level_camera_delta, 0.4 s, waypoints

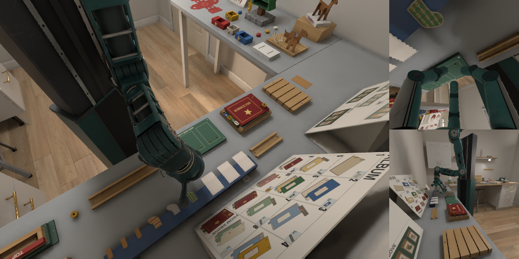R -49 532 245, -18 89 42, -85 -36 39, 30, tips 0 -23 152, 20 12 152, -20 11 152. Base. Camera 607, -1 82 57, 100 1 0

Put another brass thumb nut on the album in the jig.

R399509446487551509499t500500500i500500500m500500500 B499500500
